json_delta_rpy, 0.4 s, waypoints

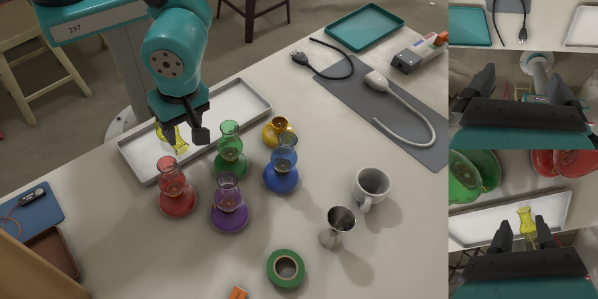R 632 -59 82, -3 -8 -100, 14 -99 8, 43. L 492 309 236, 0 0 -100, 0 -100 0, 94. Camera 1047 -163 599, -53 24 -82, 46 89 -3

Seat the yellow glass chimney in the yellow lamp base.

{"right": {"position": {"x": -7.9, "y": -7.9, "z": -26.1}, "rotation": {"roll": 3.2, "pitch": 9.6, "yaw": 2.5}}}
